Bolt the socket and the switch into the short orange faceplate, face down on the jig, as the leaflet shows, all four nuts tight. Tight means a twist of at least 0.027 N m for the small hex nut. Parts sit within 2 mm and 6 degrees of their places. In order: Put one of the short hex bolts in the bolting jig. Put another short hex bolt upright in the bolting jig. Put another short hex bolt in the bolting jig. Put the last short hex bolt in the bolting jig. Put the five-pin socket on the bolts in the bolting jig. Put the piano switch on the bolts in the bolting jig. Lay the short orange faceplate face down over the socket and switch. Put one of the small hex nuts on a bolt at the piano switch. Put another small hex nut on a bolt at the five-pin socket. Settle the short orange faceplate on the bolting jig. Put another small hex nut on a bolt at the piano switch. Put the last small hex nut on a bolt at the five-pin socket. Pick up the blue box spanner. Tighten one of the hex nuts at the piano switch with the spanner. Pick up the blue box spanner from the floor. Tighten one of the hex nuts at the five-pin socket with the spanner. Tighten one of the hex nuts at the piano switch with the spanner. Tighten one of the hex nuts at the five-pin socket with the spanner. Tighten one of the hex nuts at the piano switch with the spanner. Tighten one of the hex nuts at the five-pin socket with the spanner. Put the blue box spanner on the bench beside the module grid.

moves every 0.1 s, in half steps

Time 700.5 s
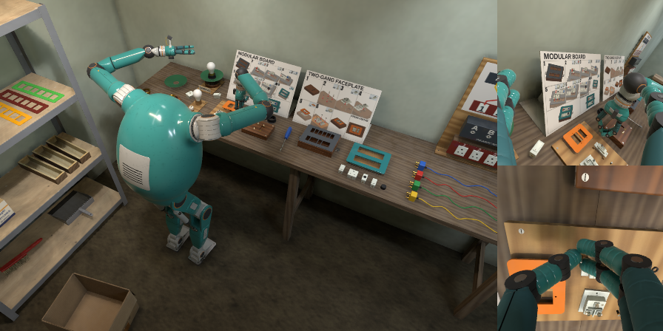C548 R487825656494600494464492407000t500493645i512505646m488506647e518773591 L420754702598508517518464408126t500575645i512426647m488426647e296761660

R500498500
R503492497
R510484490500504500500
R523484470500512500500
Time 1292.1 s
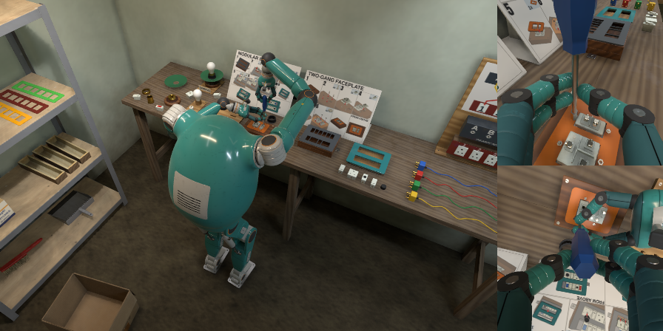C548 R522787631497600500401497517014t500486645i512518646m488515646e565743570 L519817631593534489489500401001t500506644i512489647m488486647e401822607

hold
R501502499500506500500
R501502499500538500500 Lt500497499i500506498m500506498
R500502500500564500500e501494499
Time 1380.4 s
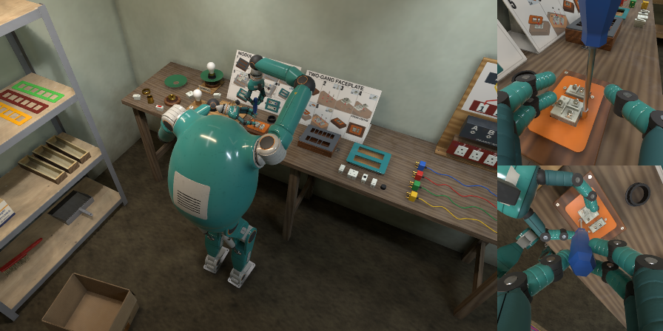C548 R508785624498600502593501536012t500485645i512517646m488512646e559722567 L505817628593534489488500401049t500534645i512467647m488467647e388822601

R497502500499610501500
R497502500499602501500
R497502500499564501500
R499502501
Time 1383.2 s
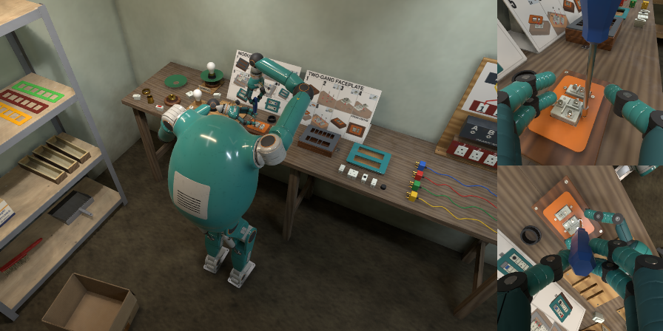C548 R508784625498600499411498454012t500485645i512517646m488512646e560735572 L505817628593534489488500401049t500534645i512467647m488467647e388822601

R496498499503390500500
R496500499501390499500
R497500497503390497500e500506503
R497500497501390499500
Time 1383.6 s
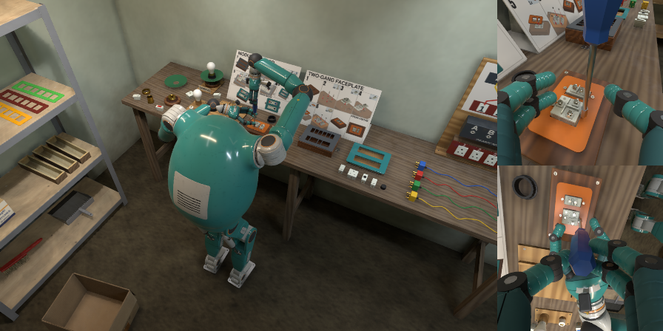C548 R507784625499600500484500401012t500485645i512517646m488512646e559737572 L505817628593534489488500401049t500534645i512467647m488467647e388822601

R500498497501390499500
R500498497501398499500e501506499
R500502497500436500500
hold
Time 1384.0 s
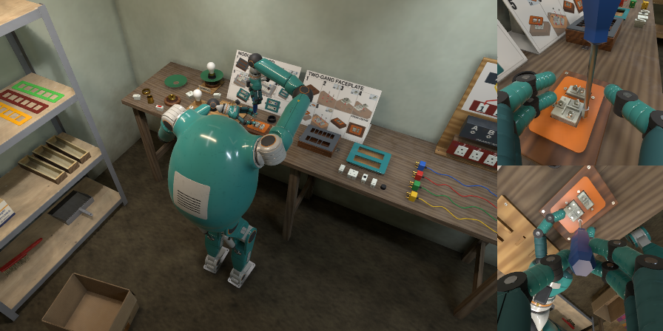C548 R507784624499600500541500409012t500485645i512517646m488512646e560739572 L505817628593534489488500401049t500534645i512467647m488467647e388821601

hold
hold
R500500500501498499500
R500502500
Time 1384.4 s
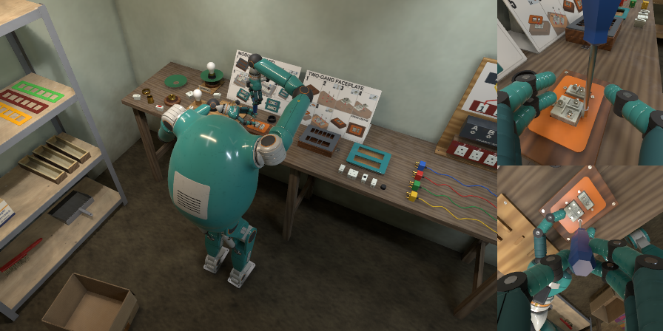C548 R507784624500600500543500410012t500485645i512517646m488512646e560739572 L505817628593534489488500401049t500534645i512467647m488467647e388822601

R501504501
R501504501500506500500
R500502503500544500500
R499502504499586501500
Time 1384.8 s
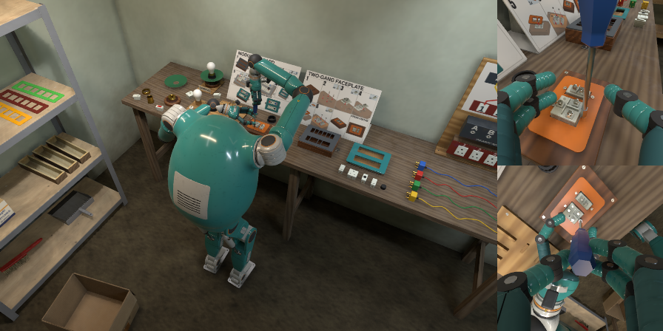C548 R507785625500600500522500402012t500485645i512517646m488512646e560739572 L505817628593534489488500401049t500534645i512467647m488467647e388822601

R499502504499606501500e497490500
R500502503499610501500
R503500503499610501500
R503500503499610501500e500488497
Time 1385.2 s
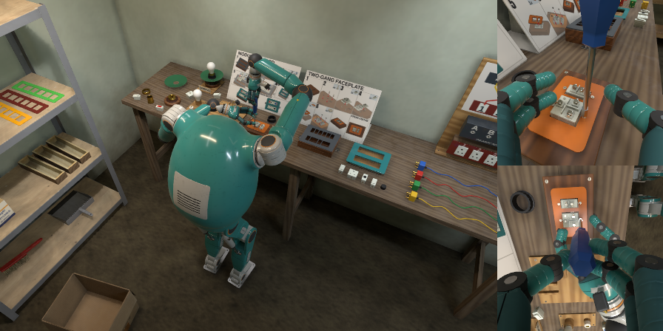C548 R507785626499600499444499417012t500485645i512517646m488512646e559738573 L505817628593534489488500401049t500534645i512467647m488467647e388822601

R503502503499612501500
R504500501499612501500
R504500501499610501500e504490496
R504502501499610501500
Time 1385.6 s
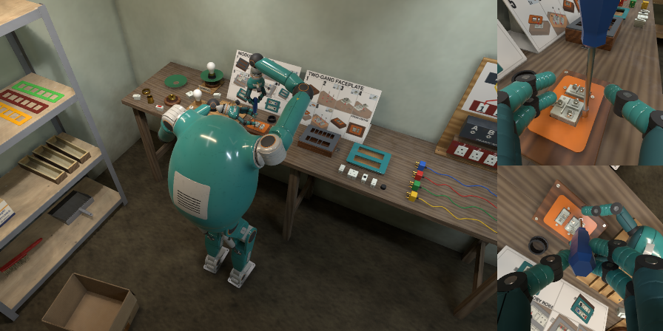C548 R508785626498600499401498487012t500485645i512517646m488512646e559735572 L505817628593534489488500401049t500534645i512467647m488467647e388822601

R503502500499610501500
R504500498499610501500e504486493
R503500497499612501500
R503500497499610501500
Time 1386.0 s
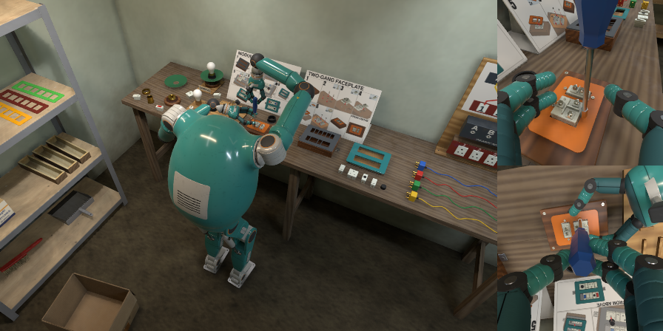C548 R509785625497600499423498564012t500485645i512517646m488512646e560733571 L505817628593534489488500401049t500534645i512467647m488467647e388822601

R503502497499610501500e504484493
R501500496499610501500
R501500496499612501500
R500502497499612501500e501482493
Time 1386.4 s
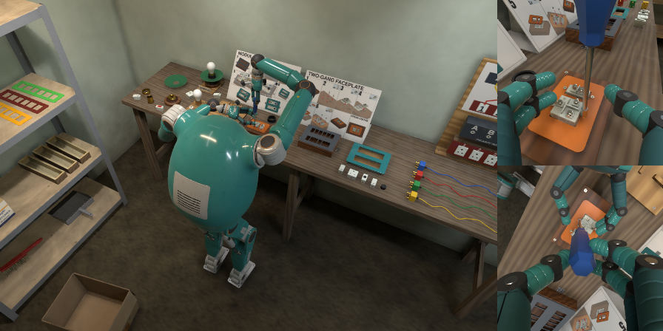C548 R509785625497600501496499600012t500485645i512517646m488512646e561730569 L505817628593534489488500401049t500534645i512467647m488467647e388822601

R500502497499610501500
R497500497499610501500
R497500497499610501500e496478493
R497500497499610501500
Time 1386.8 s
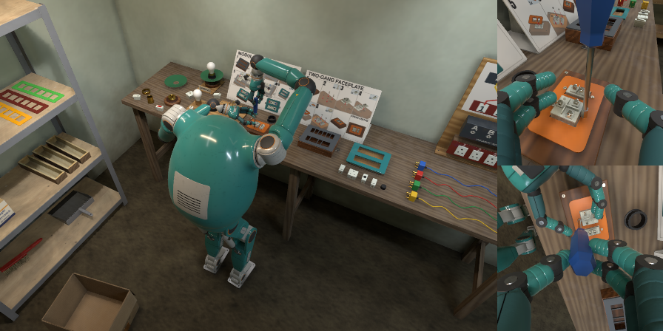C548 R509785624498600501571500571012t500485645i512517646m488512646e560725568 L505817628593534489488500401049t500534645i512467647m488467647e388822601

R497500497499612501500
R496500499499612501500e490474493
R497502500499610501500
R496500502499602501500
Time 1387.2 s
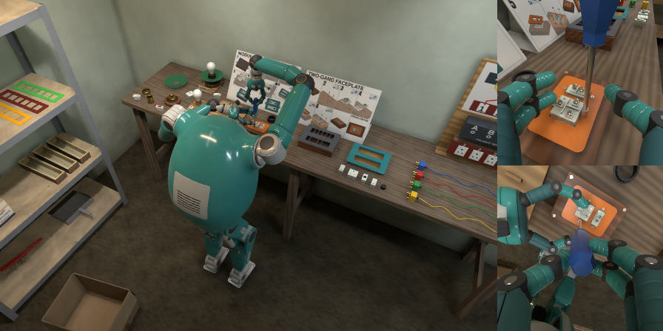C548 R508785624499600502600501496012t500485645i512517646m488512646e558720567 L505817628593534489488500401049t500534645i512467647m488467647e388822601

R499500501499564501500
hold
hold
hold
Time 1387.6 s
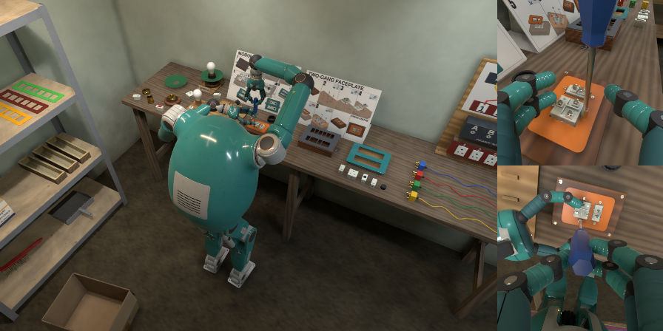C548 R508785624499600501597502477012t500485645i512517646m488512646e557719567 L505817628593534489488500401049t500534645i512467647m488467647e388822601

R500496500500502500500
R500492500500496500500
R501494499501458499500
R503498500501414499500e510510498
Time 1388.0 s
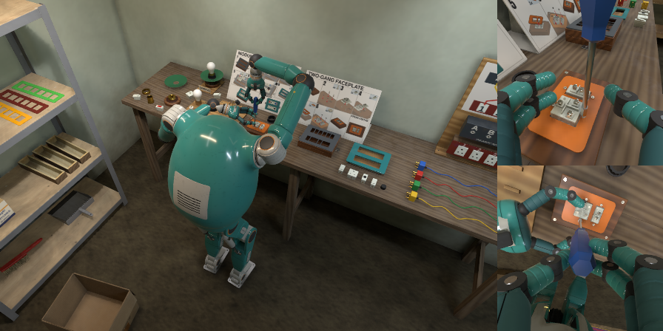C548 R508784624499600502600501498012t500485645i512517646m488512646e558719567 L505817628593534489488500401049t500534645i512467647m488467647e388822601

R503500500501394499500
R504498501501390499500
R504500501501390499500
R503500503501390499500e507520504
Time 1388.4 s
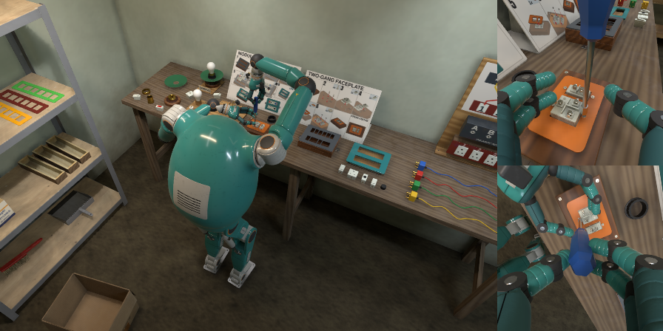C548 R509784624498600501576501565012t500485645i512517646m488512646e560724568 L505817628593534489488500401049t500534645i512467647m488467647e388822601

R502500504501388499500
R500500503501388499500
R500500503501390499500e502514504
R502500504501390499500
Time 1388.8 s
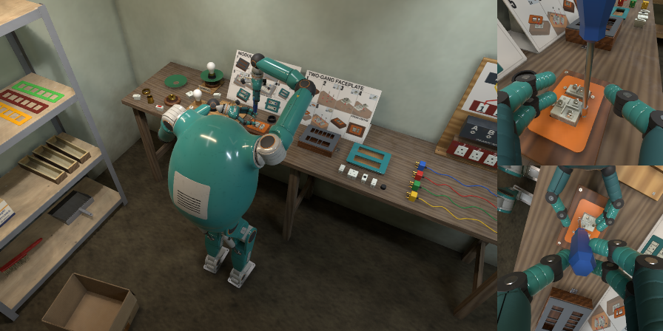C548 R509784625497600501493499600012t500485645i512517646m488512646e561728569 L505817628593534489488500401049t500534645i512467647m488467647e388822601

R500498503501390499500
R499502504501390499500
R499500504501388499500e497512506
R497500503501388499500
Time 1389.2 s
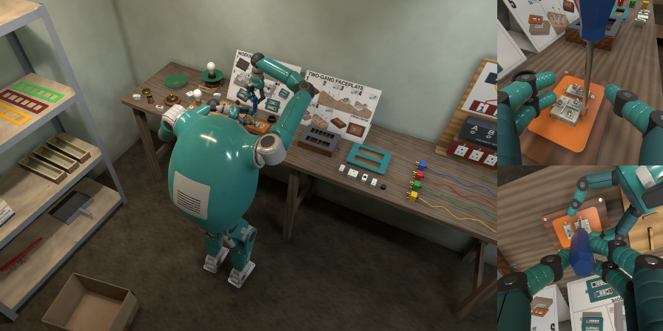C548 R509784626497600499421498562012t500485645i512517646m488512646e560732570 L505817628593534489488500401049t500534645i512467647m488467647e388822601

R496498502501390499500
R496500502501390499500e496510504
R496500502501390499500
R497500500501390499500
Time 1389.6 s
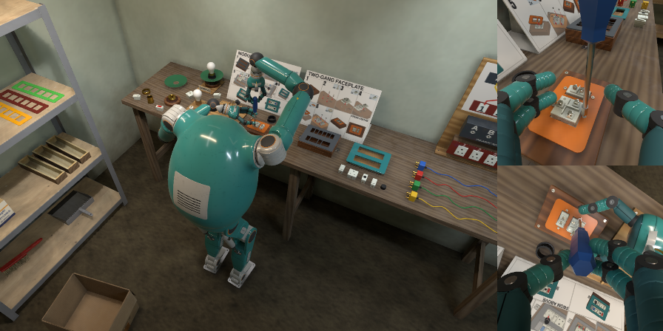C548 R508784626498600499401498484012t500485645i512517646m488512646e559734572 L505817628593534489488500401049t500534645i512467647m488467647e388822601

R496500499501390499500
R496500499501388499500e499506501
R497500497503388500500
R497498497503390500500
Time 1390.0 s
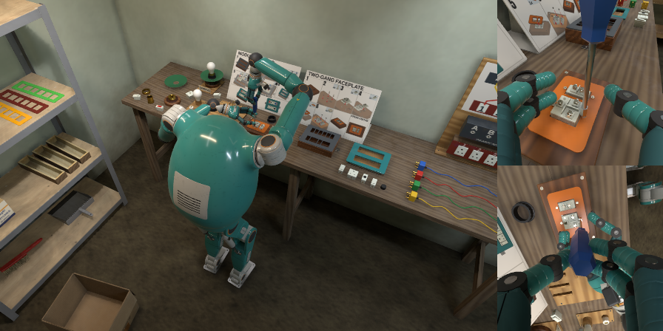C548 R508784626499600499437499422012t500485645i512517646m488512646e559737572 L505817628593534489488500401049t500534645i512467647m488467647e388822601

R498500496501390499500e500506500
R500500497503390497500
R500500497503388497500
R500502497501398499500
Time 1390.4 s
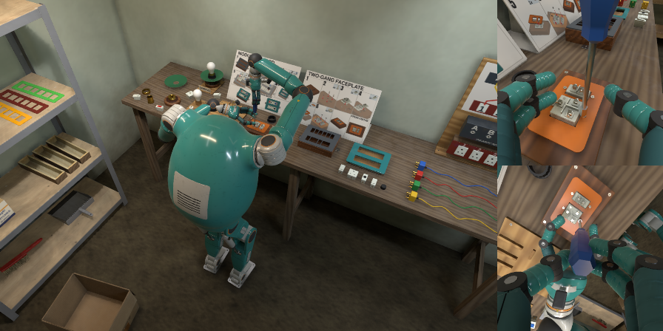C548 R507784625500600500525501403012t500485645i512517646m488512646e560739572 L505817628593534489488500401049t500534645i512467647m488467647e388822601

R499498499500438500500
R500500497500478500500
R500500500500496500500
hold
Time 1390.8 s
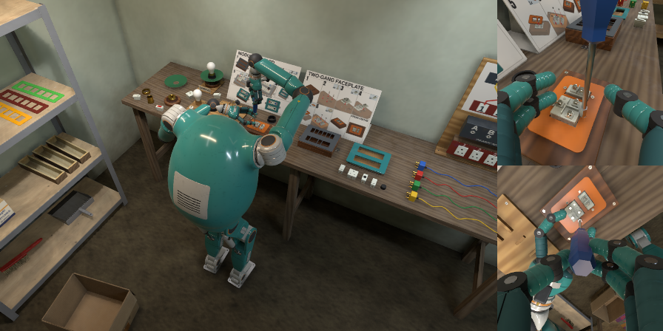C548 R507784625499600500542501409012t500485645i512517646m488512646e560740573 L505817628593534489488500401049t500534645i512467647m488467647e388822601

hold
R500502497500498500500
R500506497
R501506499
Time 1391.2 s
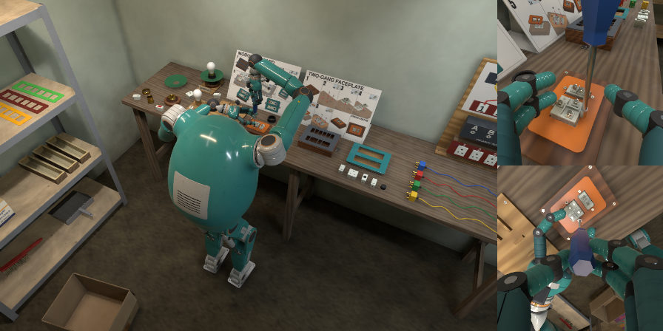C548 R507785624499600500543501410012t500485645i512517646m488512646e560740572 L505817628593534489488500401049t500534645i512467647m488467647e388822601

R500504500499506499500
R500502500499544499500e497490500
R500502503499586501500
R502502504499606501500
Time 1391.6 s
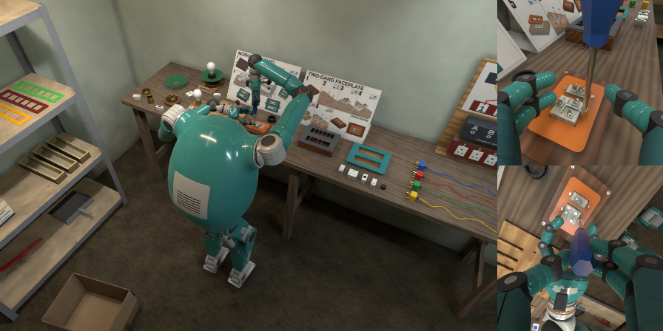C548 R507785625499600500502500400012t500485645i512517646m488512646e560739572 L505817628593534489488500401049t500534645i512467647m488467647e388822601

R502502504499610501500e499490499
R501502501499610501500
R501502501499610501500
R503502503499612501500e501492499
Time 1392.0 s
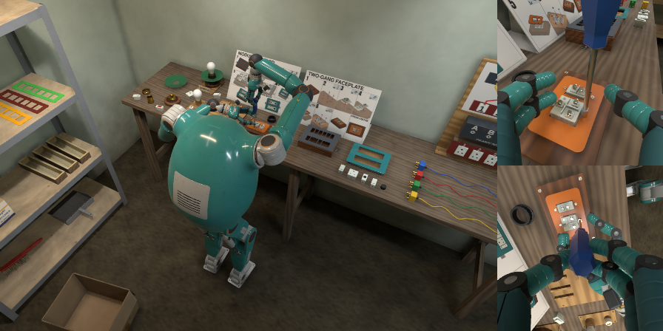C548 R508785625499600499435498424012t500485645i512517646m488512646e560738572 L505817628593534489488500401049t500534645i512467647m488467647e388822601

R503502503499612501500
R504502501497610503500
R503502500499610501500e503486494
R503502500499612501500
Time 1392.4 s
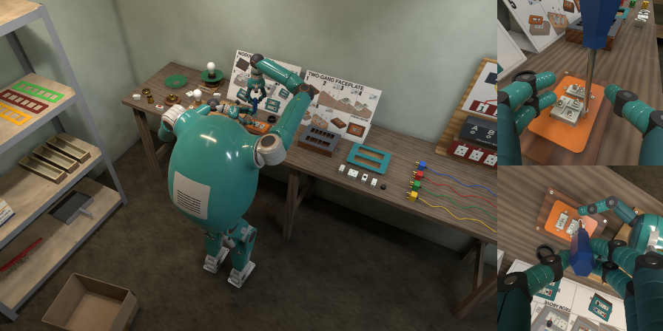C548 R508785625498600500400498507012t500485645i512517646m488512646e560735571 L505817628593534489488500401049t500534645i512467647m488467647e388822601

R503502497499612501500
R503502497497610503500e506488494
R503500497499610501500
R501502499499610501500m500491497
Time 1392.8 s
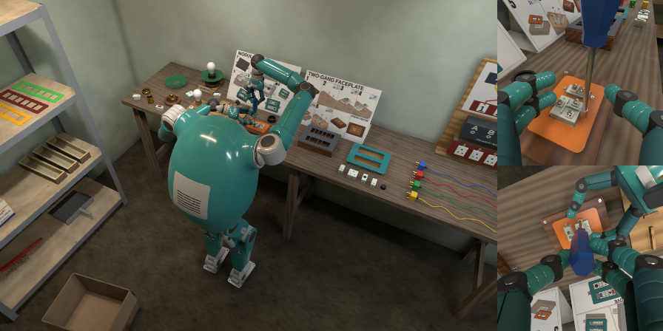C548 R509785625497600501438498579012t500485645i512517646m488512646e561732570 L505817628593534489488500401049t500534645i512467647m488467647e388822601

R501502499499610501500e503486494
R500502497497612503500
R500502497497612503500e498478493
R498500496497610500500
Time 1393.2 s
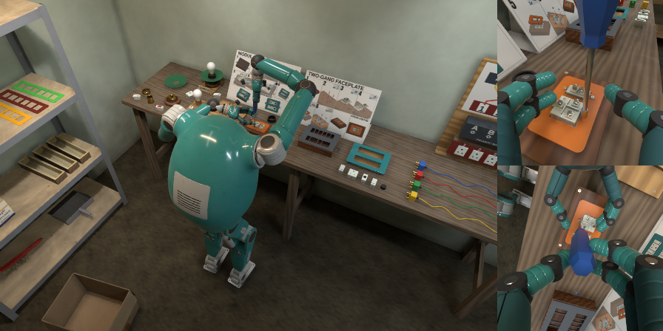C548 R509785624497600501507499600012t500485645i512517646m488512646e562729569 L505817628593534489488500401049t500534645i512467647m488467647e388822601

R498502496497610500500
R497502497499610501500
R499500499499612501500e494478494
R497502500499612501500
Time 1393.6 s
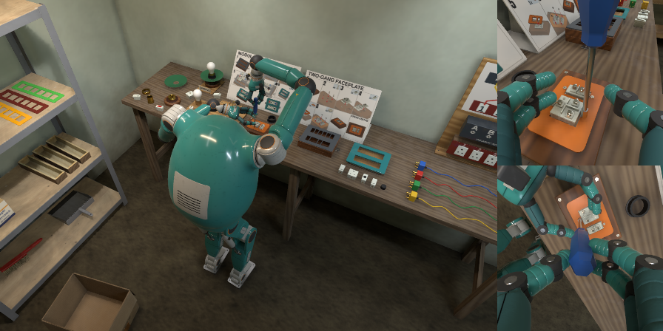C548 R509785624498600502578500562012t500485645i512517646m488512646e560725568 L505817628593534489488500401049t500534645i512467647m488467647e388822601

R497502500499610501500
R497500500499610501500e487476496
R497502500499602501500
R497502500499564501500
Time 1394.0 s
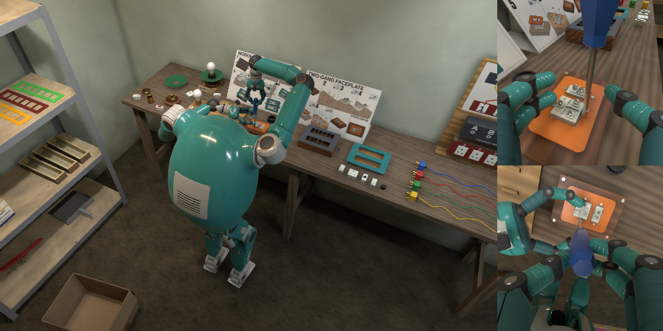C548 R508785624499600501598501481012t500485645i512517646m488512646e558720567 L505817628593534489488500401049t500534645i512467647m488467647e388822601

hold
hold
hold
R499496501500500500500
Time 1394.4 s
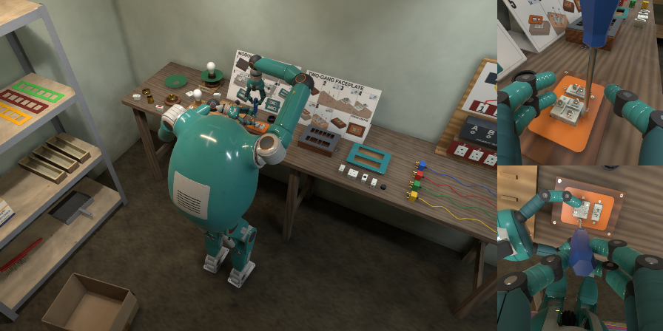C548 R508785624499600501597501476012t500485645i512517646m488512646e558720567 L505817628593534489488500401049t500534645i512467647m488467647e388822601

R499494501500494500500
R500494500501458499500
R503496500501414499500
R504498498501394499500e513518501
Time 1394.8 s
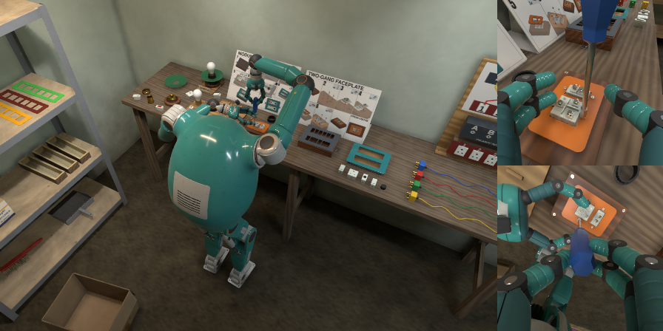C548 R508784624499600501598501518012t500485645i512517646m488512646e559721567 L505817628593534489488500401049t500534645i512467647m488467647e388822601

R503500500501390499500
R501500501501390499500
R503502503501388499500e509518503
R503500503501388499500
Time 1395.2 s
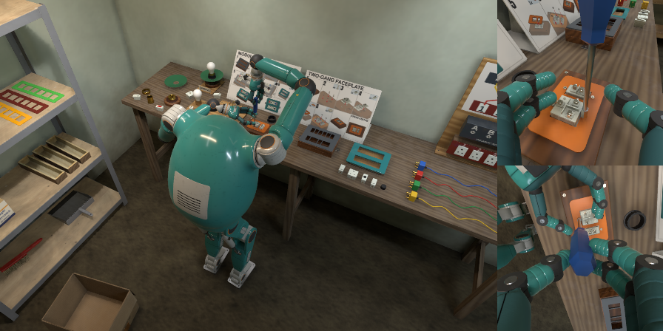C548 R509784624498600502553500585012t500485645i512517646m488512646e561726568 L505817628593534489488500401049t500534645i512467647m488467647e388822601

R501498501501390499500
R500500503501390499500
R500500503501388499500e502516504
R500500503501388499500
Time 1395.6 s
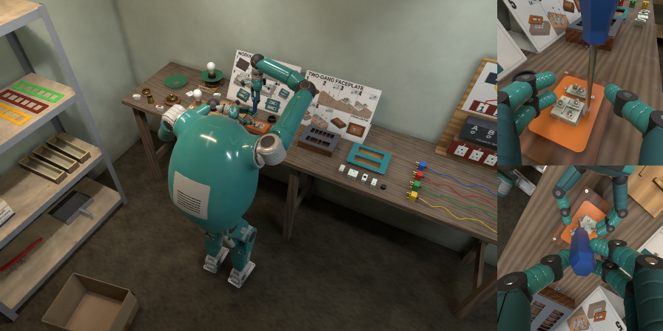C548 R509784625497600501472498596012t500485645i512517646m488512646e561730569 L505817628593534489488500401049t500534645i512467647m488467647e388822601

R500500503501390499500
R500502503501390499500e497512506
R499500504501388499500
R497498503501388499500
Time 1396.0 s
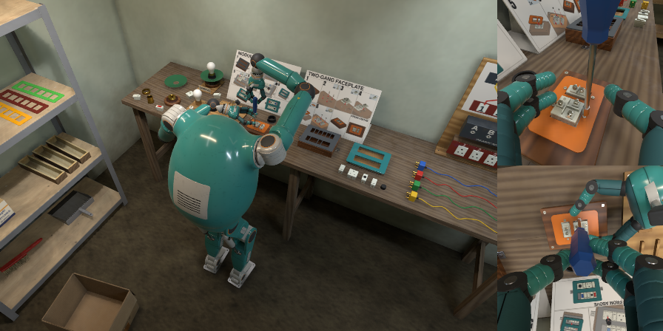C548 R509784625497600500410498544012t500485645i512517646m488512646e561733570 L505817628593534489488500401049t500534645i512467647m488467647e388822601

R496500502501390499500
R497500500501390499500e496508504
R497500500501388499500
R497498500501388499500
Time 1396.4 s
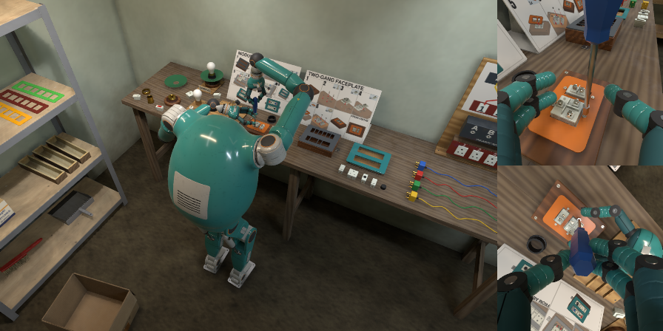C548 R508784625498600499407497463012t500485645i512517646m488512646e560736572 L505817628593534489488500401049t500534645i512467647m488467647e388822601

R496500499501388499500
R497500497501390499500e499506501
R497500497501390499500
R499498499503388500500
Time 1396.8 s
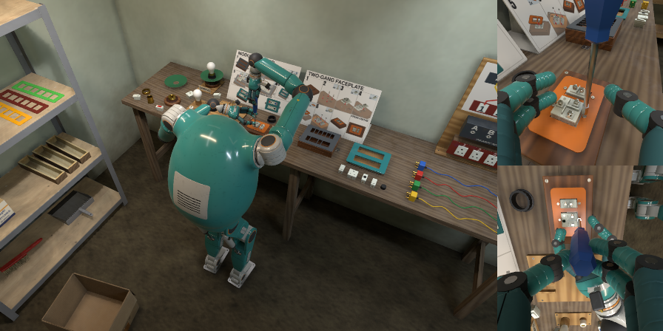C548 R507784625499600499465499406012t500485645i512517646m488512646e559738572 L505817628593534489488500401049t500534645i512467647m488467647e388822601

R500502497501388499500e501506501
R500500497503390497500
R500498497501398499500
R499498499500436500500
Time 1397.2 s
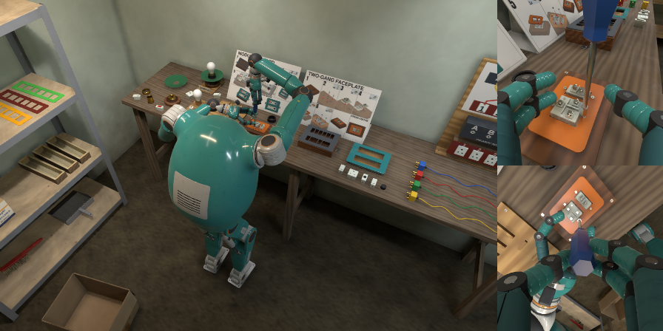C548 R507784624500600500540500408012t500485645i512517646m488512646e560740573 L505817628593534489488500401049t500534645i512467647m488467647e388822601

R500502500500478500500
Ri500482493m500490496
hold
hold
R499502499500498500500
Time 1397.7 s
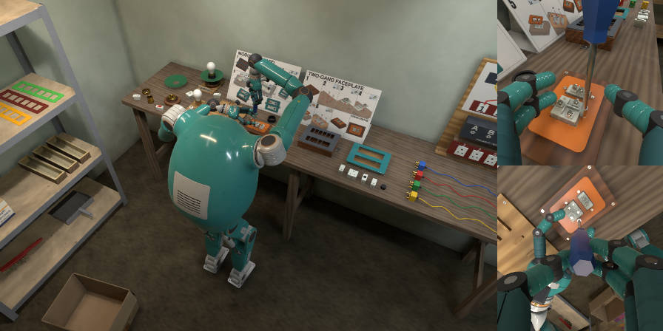C548 R507784624500600500543500410012t500485645i512517646m488512646e560740573 L505817628593534489488500401049t500534645i512467647m488467647e388822601

R500506497
R501506499
R500504500500506500500
R500502503500544500500
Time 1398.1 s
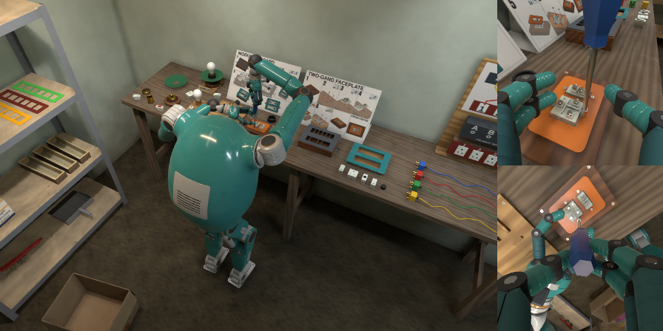C548 R507785624499600500539500408012t500485645i512517646m488512646e560741573 L505817628593534489488500401049t500534645i512467647m488467647e388822601

R499502504499586501500e497490500
R499502504499608501500
R502502504499610501500
R502502504499610501500e500492497
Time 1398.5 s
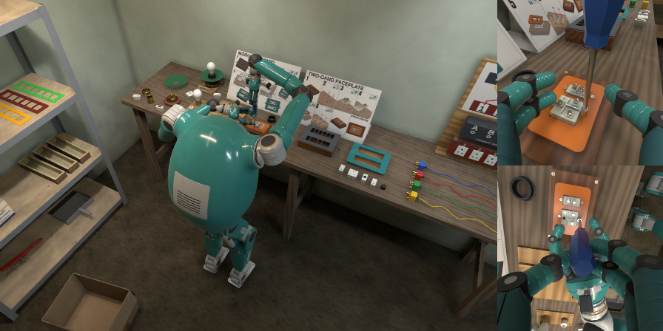C548 R507785625499600499472499404012t500485645i512517646m488512646e560739573 L505817628593534489488500401049t500534645i512467647m488467647e388822601

R503502503499612501500
R503502503499612501500
R503502503497610503500e503492497
R504502501499610501500
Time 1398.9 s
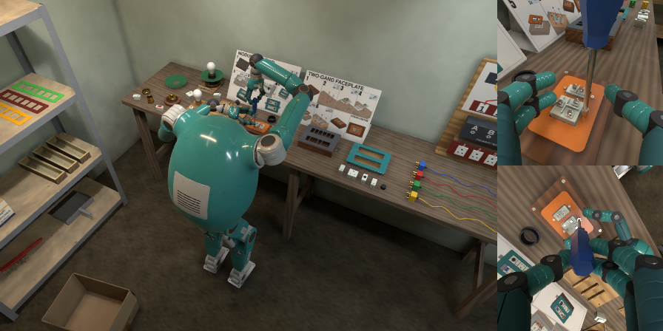C548 R508785625497600499406497466012t500485645i512517646m488512646e560737572 L505817628593534489488500401049t500534645i512467647m488467647e388822601

R504502501499612501500
R503502500499612501500e506488494
R504502498499612501500
R504502498499610501500
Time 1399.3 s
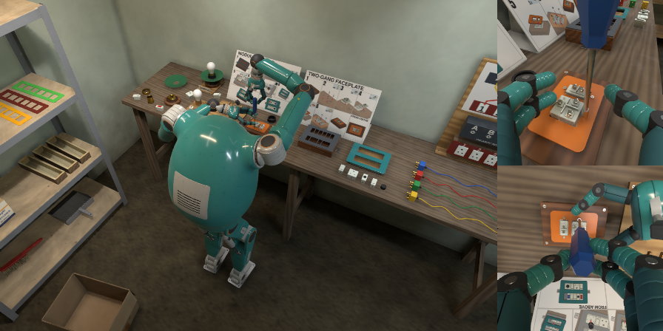C548 R509785625497600500407497538012t500485645i512517646m488512646e561735571 L505817628593534489488500401049t500534645i512467647m488467647e388822601

R504502498497610503500e504486493
R503502497497610503500
R501502496499610501500
R501502496497612500500e503484494
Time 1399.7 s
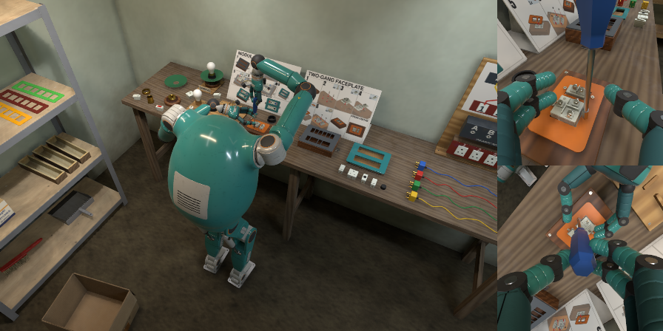C548 R509785625497600501465498594012t500485644i512517646m488512646e562732569 L505817628593534489488500401049t500534645i512467647m488467647e388821601

R500502497499612501500
R500502497499610501500
R498502496499610501500e496476493
R500502497499612501500
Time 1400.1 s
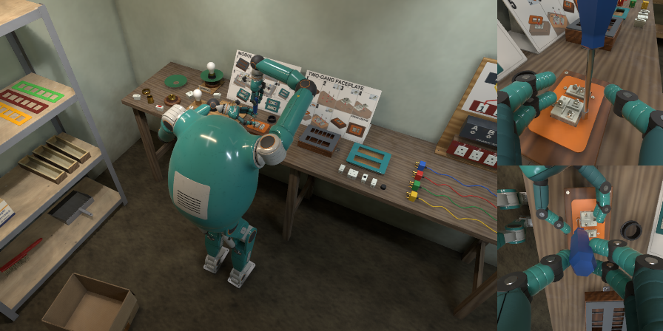C548 R509785624498600502555499583012t500485644i512517646m488512646e562728568 L505817628593534489488500401049t500534645i512467647m488467647e388822601

R497502497499612501500
R497502497497610503500
R496502499497610503500e489478497
R497502500499612501500
